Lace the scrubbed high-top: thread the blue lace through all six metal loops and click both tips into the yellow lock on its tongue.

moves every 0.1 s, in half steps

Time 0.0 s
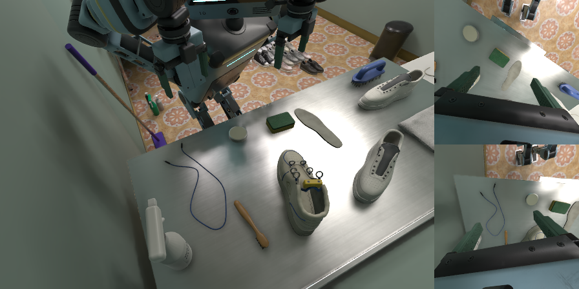C553 R476592372500600500574500567110e411561406 L552600407500600499574501567110e588572470

hold
R500494500e495506485 L500494500e504508492
R498482501e490510465 L498480501e508516480
R498466501e490502459 L498464501e507512472
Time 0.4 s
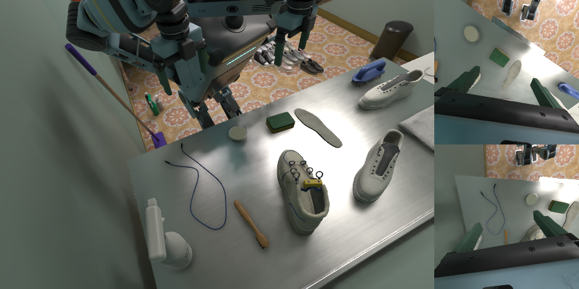C553 R476589373500600500574500567110e411562403 L552596407500600499575501567110e588574468

R498452501499500498500e496488463 L498452501499500498500e499494479
R501448502e500476475 L501448502e491472493
R499454503e502470482 L501454502e492462501
R501456502e502468487 L500458500e493458505
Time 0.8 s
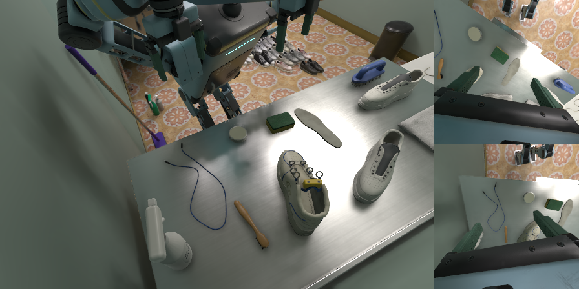C553 R476577373501600500574499567110e410558397 L551585408500600499575501567110e587569466

R500458500e501466489 L499460498e493458505
R501464497e501466489 L499462498e495462504
R503474497e498468488 L501474497e501468504
R503490497501500502500e500482487 L503490497501500502500e505482502
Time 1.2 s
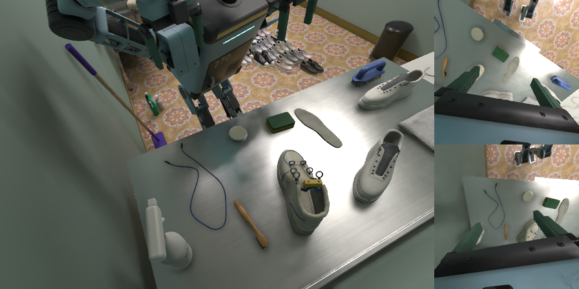C553 R476570373501600500574499567110e410550394 L551578407500600499575501567110e586560466

L504504499
hold
L498496501
hold
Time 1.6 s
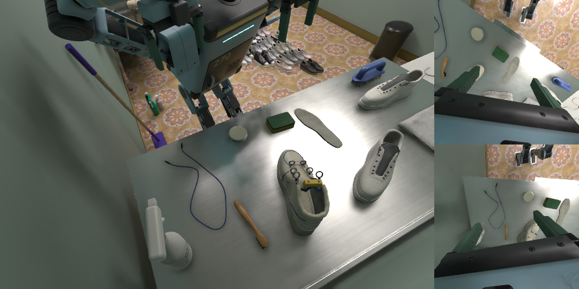C553 R476571373500600500574500567110e410550393 L552579407500600499574501567110e587560466

R500498500
B502502494
B507507483
B512513469
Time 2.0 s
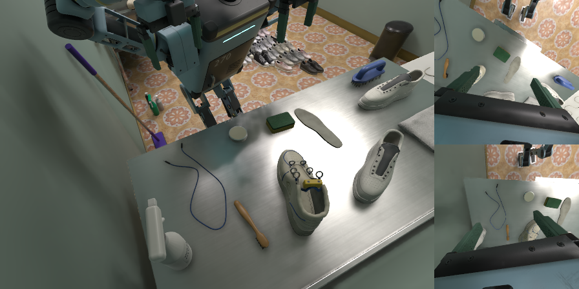C553 R474571373501600500576500564110e410550395 L551578405500600499577501564110e588560464

B518519456
B522524445
B526527437
B528528431
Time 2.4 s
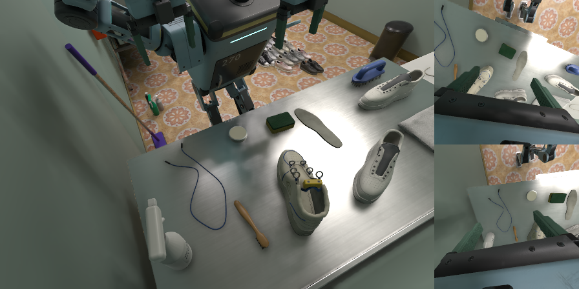C553 R468571376500600500587500550110e408550408 L550579395499600499587501550110e595560448

B529529428
B530530428
B529528431
B526526437
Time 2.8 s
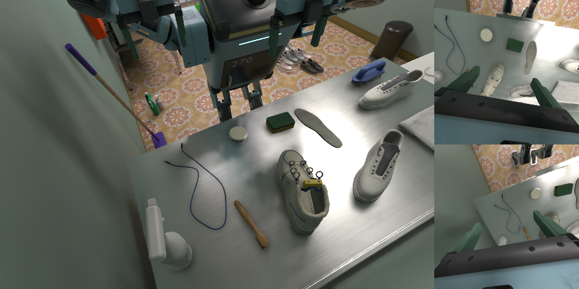C553 R462570382500600500595500530110e409550426 L545579382499600499595501530110e600560424

B522523444
B517518455
B512513468
B507508482
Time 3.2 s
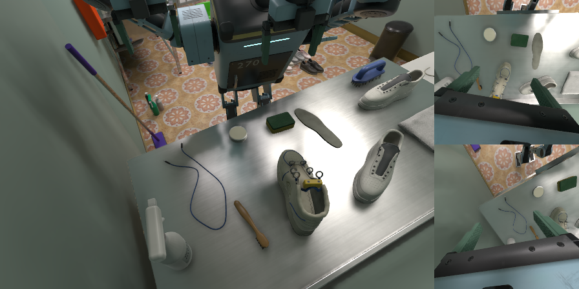C553 R458571385500600500598500518110e412550438 L540579375499600499598501518110e601560409

hold
hold
hold
hold
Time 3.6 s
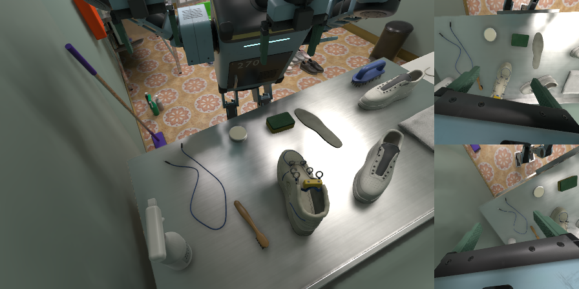C553 R457571386500600500598500518110e413550438 L540579376499600499598501517110e601560408

R502500499
hold
hold
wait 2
R502500499499502498500
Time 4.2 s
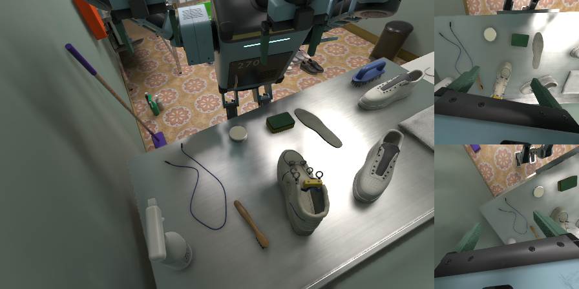C553 R458571386500600500598500518110e413550438 L540579375499600499598501517110e601560408

R504502499499504496500
R506502500499506492500
R509502501497510486500e494504513
R511502501496516482500e491506518
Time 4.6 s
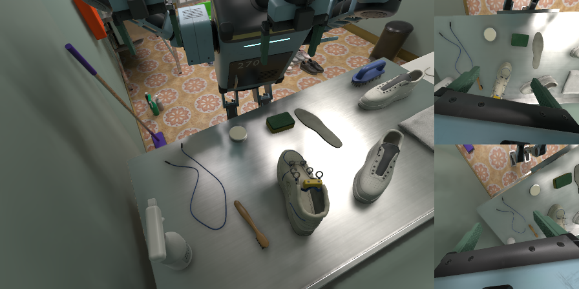C553 R459571386507600498599494513110e412551440 L540579375499600499598501517110e601560407

R515502499497518480500e489508517
R518502498498520475500e485512518
R523500498498524469500e484516520
R525496498500528464500e483518523
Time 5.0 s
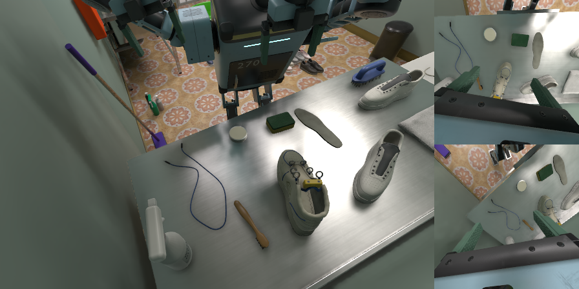C553 R463571385525597494597475497110e409553444 L540579375499600499598501517110e601560407

R527490497503532459500e481520524
R530486496504534456500e479524524
R532480493506536451500e479528524
R531472491511538445500e476532523
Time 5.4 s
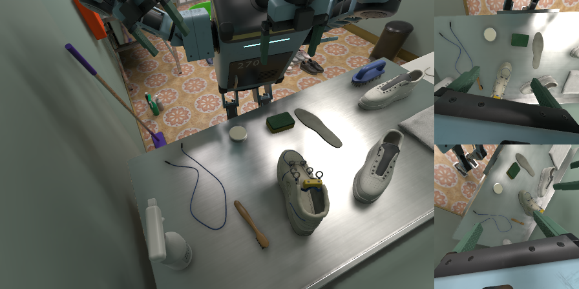C553 R470568384553584487579445472110e404558449 L540579375499600499598501517110e601560407

R528464490516538442500e476534523
R526458489521538438500e477538521
R523450486525538432500e477542519
R515442482530536428500e478544516
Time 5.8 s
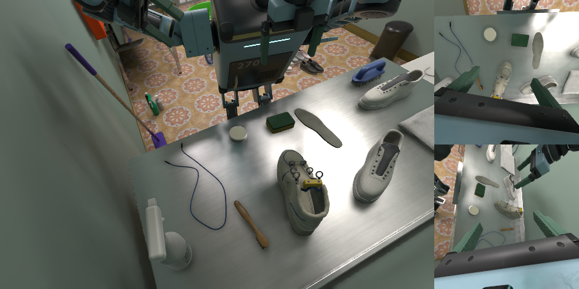C553 R475559382581554478534425444110e399567454 L540579375499600499598501517110e601560408

R508434480537534424500e479546514
R498432477544530419500e480548509
R488432472548526418500e480550505
R478434467554522418500e482550498
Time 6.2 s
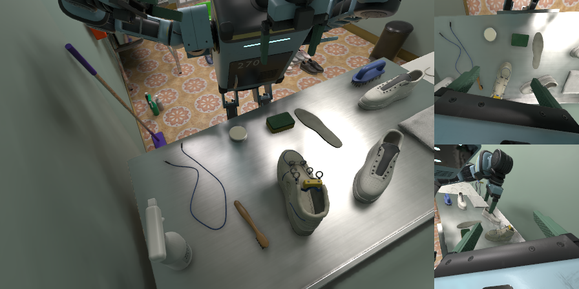C553 R475544377594508467476445420110e395577456 L540578375499600499598501517110e601560408

R468440462559516414500e485550494
R462448456563510413500e488548489
R457460449565506412500e490546484
R455474444567502413500e491548480
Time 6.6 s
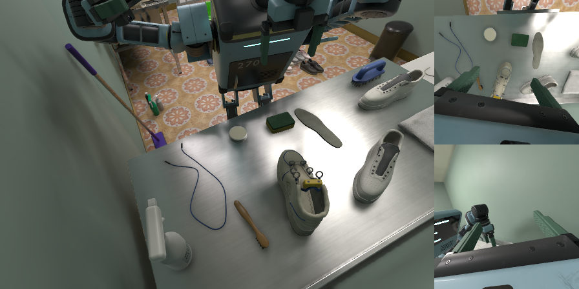C553 R467532367582468452454513412110e392587454 L540579375499600499598501517110e601560407

R458492440572496414500e495544472
R463508437572492416500e496538472
R473524435574490419500
R484540436575490423500
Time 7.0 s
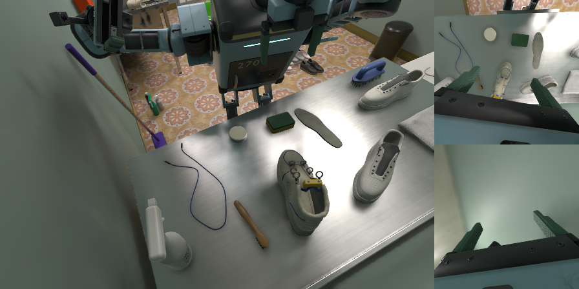C553 R459534353559455433489578438110e391595448 L540579375499600499598501517110e601560408

R497556437574490426500
R508568442573490430500
R518578449575492436500
R530590458575494442500
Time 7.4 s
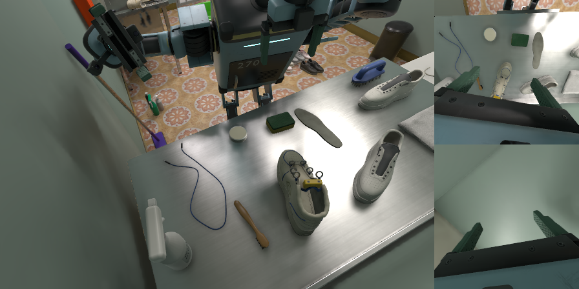C553 R460549341544472415540591490110e392599440 L540579375499600499598501517110e601560408

R537594472573496447500
R541596484570500452500
R542596494569504461500e510494467 Le498500501
R540596505567506468500e511488471
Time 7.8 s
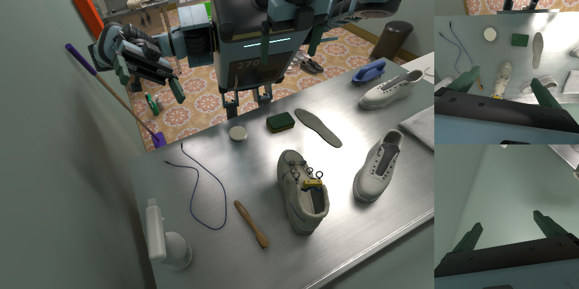C553 R468568336540502408568567531110e394600433 L540579375499600499598501517110e601560408

R542608517576510467500e512482468
R538606525569514474500e511480471 Le500498500
R528588531558516484500e511482477
R517576536552516491500e510484480
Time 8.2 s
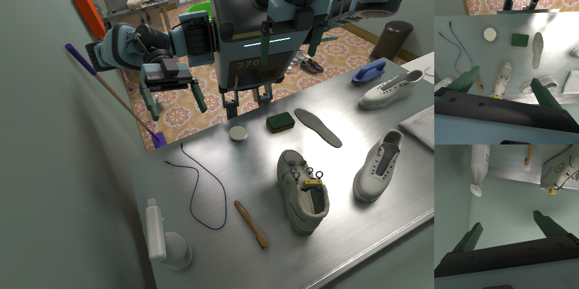C553 R476590342536540415582530549110e396596427 L540579375499600499598501517110e601560407

R509568539547518494500e509480484
R505562539541518496500e510478486
R500554538536518500500e508484487
R496546537532518502500e509482489
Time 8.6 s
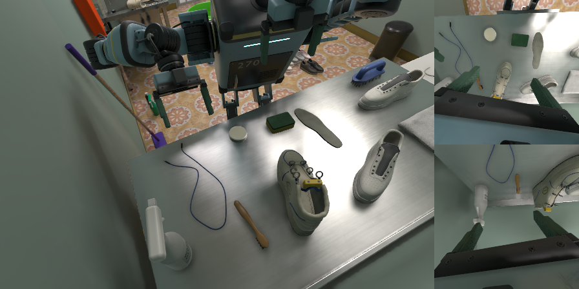C553 R477604350526564428589513544110e398592424 L540578375499600499598501517110e601560408

R495538534528518503500e505484490
R492530532523516505500e506484492
R493526528518512504500e503488497
R493518522514510504500
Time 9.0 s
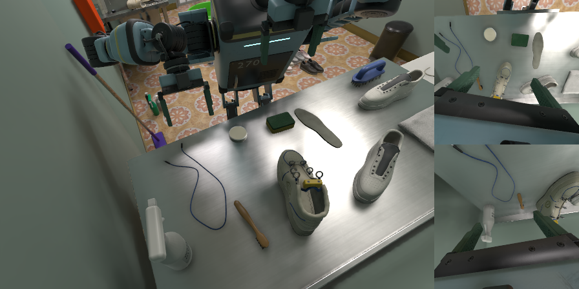C553 R476611357517577438593508535110e399589422 L540579375499600499598501517110e601560408

R493514517511508502500
R496510512508506504500
R498506505505504502500
hold
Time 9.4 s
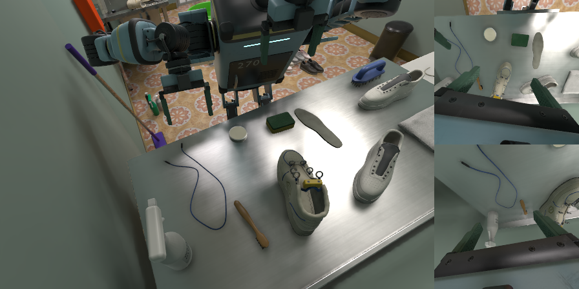C553 R475613360512581442595508531110e400588421 L540579375499600499598501517110e601560408

hold
R486516513509504501460 L503512497504522501460e504500501
R471536531520508504460 L506522494509546501460e505496502
R454554545529510505460 L507526491511558501460e502492506
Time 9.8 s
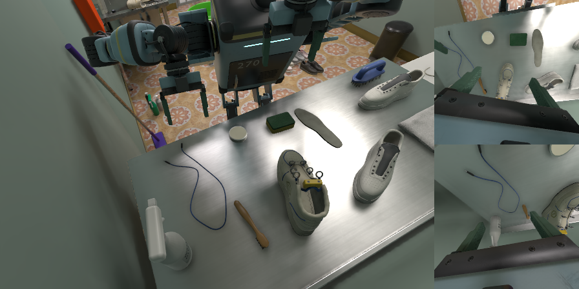C553 R472617363509585448596507528090e399590423 L541581375499600503600501500096e602560408

R445566555535512505460 L507528491510562499460e496488506
R442576558539514503469 L509536490513568495460e491494503
R447580554539514503500 L511542488514574493460e482504496
R458586544537514504500 L512546485516578490469e475508496
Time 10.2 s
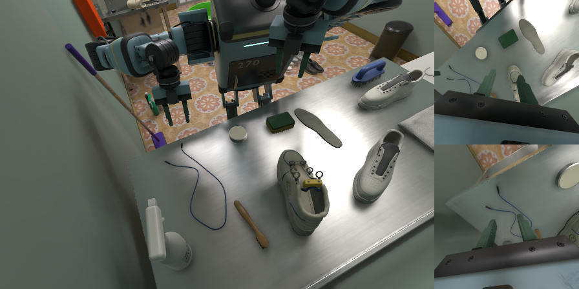C553 R460633376503596473598503520045e395597430 L543589372506599511587500451038e600559408

R467592533533512503500 L512546485515582488500e473504501
R476592523528512501500 L512544487512584487500e477504500
R484584516523512500500 L512544487510586486500e481502500
R493562509517508500500 L512544487506590485500e490498501
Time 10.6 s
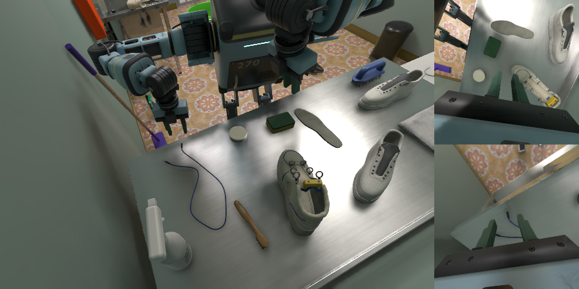C553 R454653381500600495599500511045e394602432 L546599369524597511541501409022e594560408

R497538503509504501500 L512544485503590484500e500502500
R500516500 L514544485500590483500e511506496
R500504500502500499500 L514544485499590484500e526506495
L512544487497588484500e535504496
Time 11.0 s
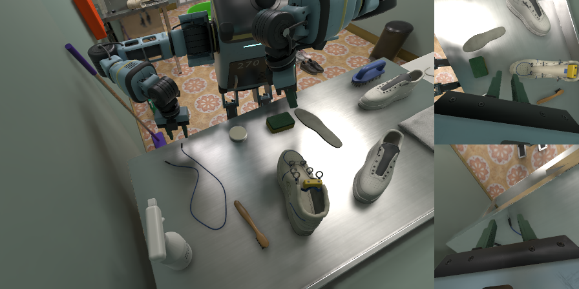C553 R454658382500600500600500509045e394602431 L549609366537592490474500404022e596561407

L512544487493586486500e542504498
L512546485489584487500e551506499
L512544485487582488500e561514498
L512542485486578490500e568524495
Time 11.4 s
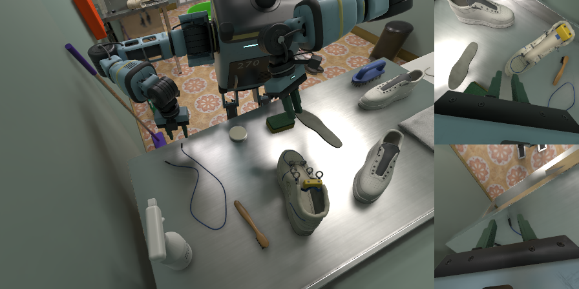C553 R454658382500600500600500509045e394602431 L551619363531586460421500439022e607562407

L512544485485572493500
L512544485483568495500
L512544487484560497500
L511536488487548498500
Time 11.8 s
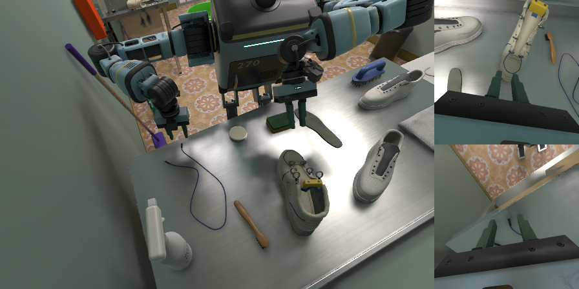C553 R454658382500600500600500509045e394602431 L554628360509579439401500486022e623569407

L507530491489538499500
L507526491489520499500
L507522491492506501500
L502514495
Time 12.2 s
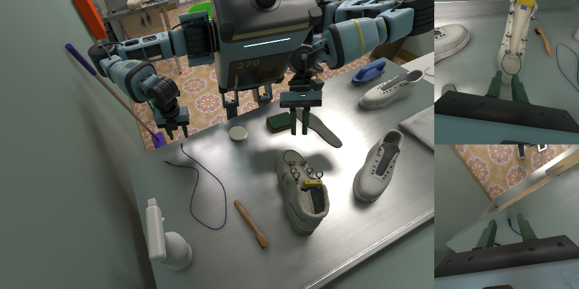C553 R454658382500600500600500509045e394602431 L556634358497574433400500504022e630574408

L502504499498500501500
L500500500
hold
R500500500500500500473
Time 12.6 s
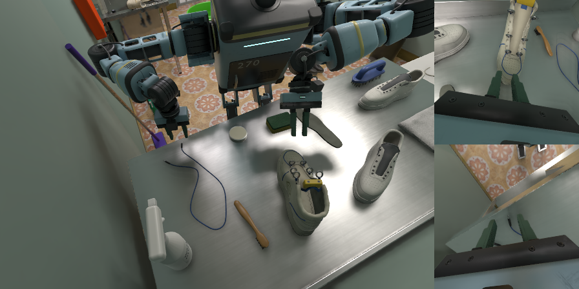C553 R454658382500600500600500509045e394602431 L556635357497573432400500504022e631574408

R500504500
R501510502
R503512501
R503510501
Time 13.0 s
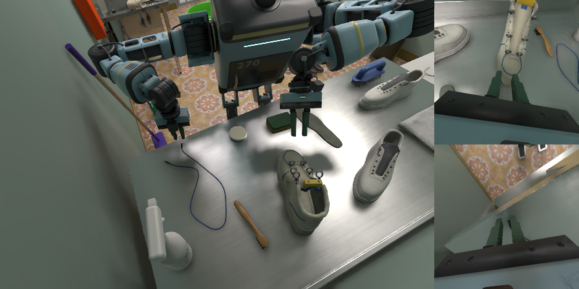C553 R454659382500600500600500509018e395602430 L556635357497573432400500504022e631574408

R503510501
R503512501
R503512501
R501510502
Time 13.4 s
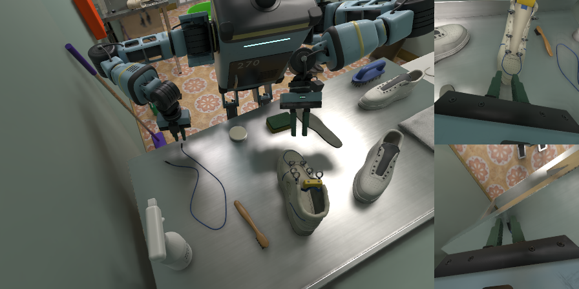C553 R455662382500600500600500509018e395602430 L556635357497573432400500504022e631574408

R501510502
R503512501500498500500
R503512501
R500512500
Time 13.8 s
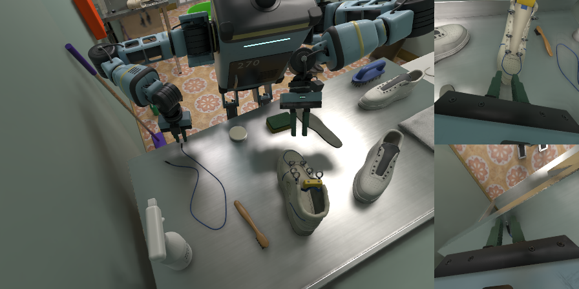C553 R455664382500600500599500510018e395603430 L556635357497573432400500504022e631574408

R500510500
R500510500
R500512500
R500500500
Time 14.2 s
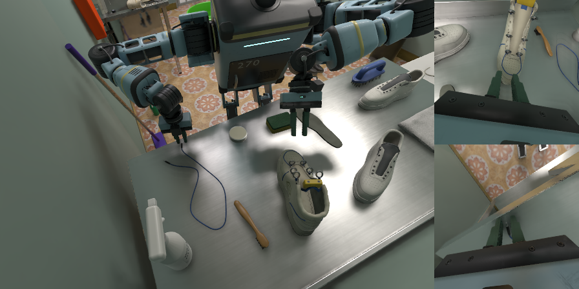C553 R455666382500600500599500510017e395603430 L556635358497573432400500504022e630574408

hold
hold
hold
hold
hold
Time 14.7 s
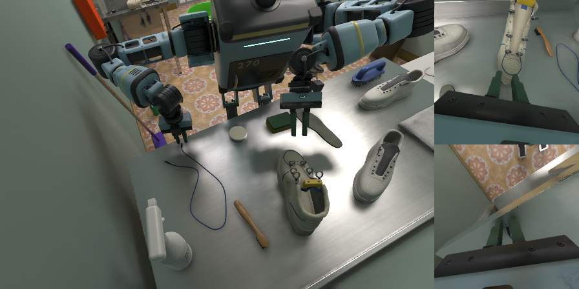C553 R455666382500600500599500510018e395603430 L556635357497573432400500504022e631574408

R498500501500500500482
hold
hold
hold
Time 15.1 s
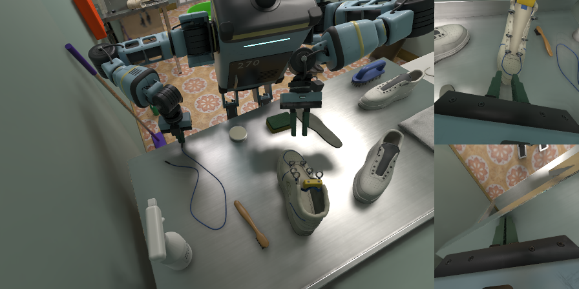C553 R455666382500600500599500510002e395603430 L556635357497573432400500504022e631574408

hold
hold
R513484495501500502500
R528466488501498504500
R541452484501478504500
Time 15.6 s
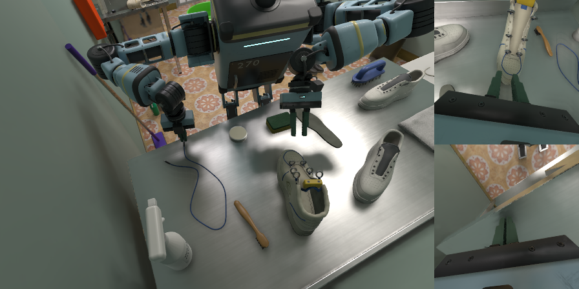C553 R459661381498600501599501513002e396601426 L556635357497573432400500504022e631574408

R548442481502456506500
R556438478502440506500
R560440477502432506500e547452433
R565446475501426508500e551448434
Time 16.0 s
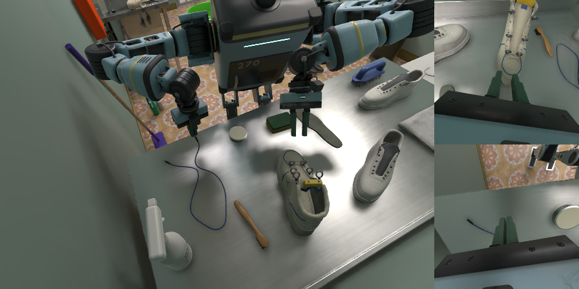C553 R471647376494600500582505557002e404592412 L556635357497573432400500504022e631574408

R569454472499420509500e557458434
R574466470498414507500e561462439
R579478471498412505500
R581486470496410506500
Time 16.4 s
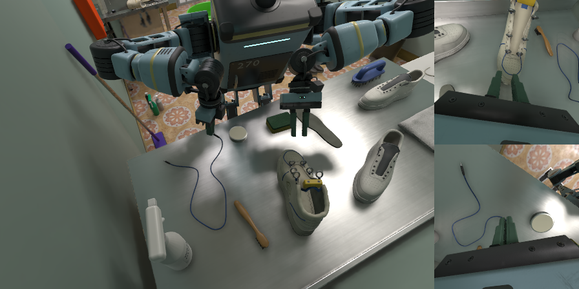C553 R488641370490599493530510595002e418584398 L556635357497573432400500504022e631575407

R582486467495406504500
R584490467495406504500e558488459
R584490467494406502500e556486466
R582488469494408502500
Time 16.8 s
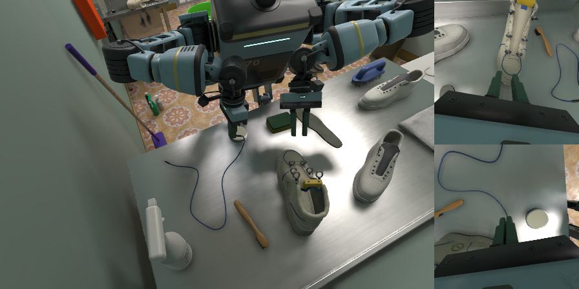C553 R506638362496599484460513591002e432581388 L556635357497573432400500504022e630574408

R582488469492408501500
R582490467493412498500
R581492466493416498500e547504477
R581496464495420498500e552504478
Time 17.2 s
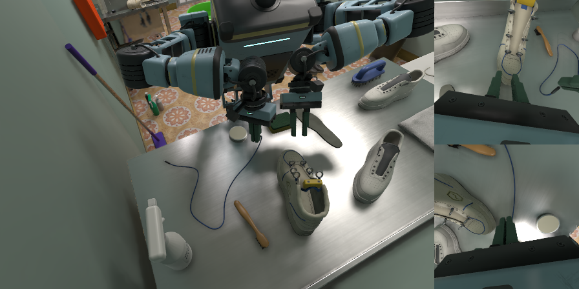C553 R525636355509598481413517546002e443582382 L556635357497573432400500504022e630574408

R579500460495426498500
R574504457497434497500
R570506457497444497500 L497498499
R560510460497466497500 L481492494
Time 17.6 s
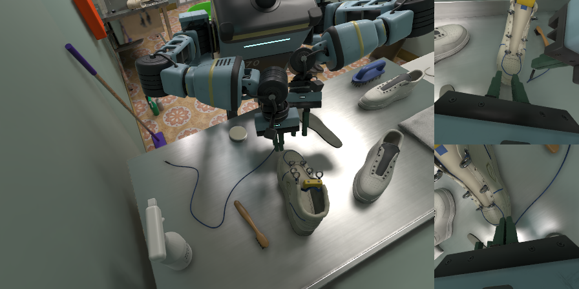C553 R541637346519597486402520502002e455586377 L555635357497573432400500504022e630574408

R551510465497486499500 L465488485500498500500
R534508476 L462496477
R520504485 L469508473500498500500
R508502493 L483512476
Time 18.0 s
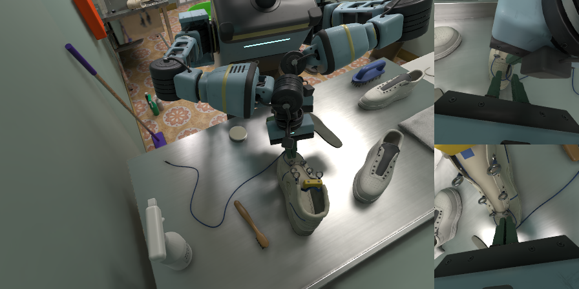C553 R548638341520597486402520499002e464588375 L548635352498573432400500502022e623575404

L495512485
L500508494
R500500500
hold
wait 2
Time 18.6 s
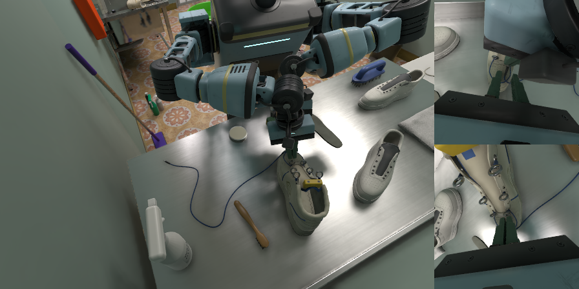C553 R548638341520597486402520499002e464588375 L548636351498573432400500503022e622576403

R501502502510498499500 L499502498
R503502501523496498500 L500506494
R502502499534494501500e532510495 L501510491
R502500499540492501500 L501512489
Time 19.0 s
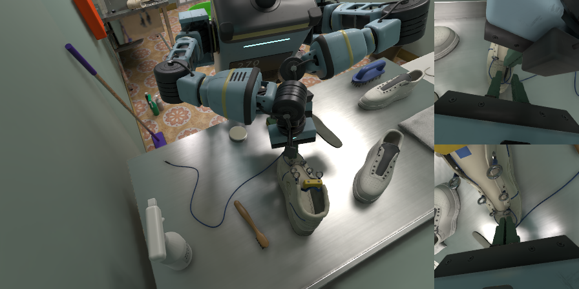C553 R548639341520598501402520500002e468590375 L548637349498573432400500503022e622577403

R502500499536494500500 L501510489
R500500500528496501500 L500508494
R498500501515496499500 L499504498
hold
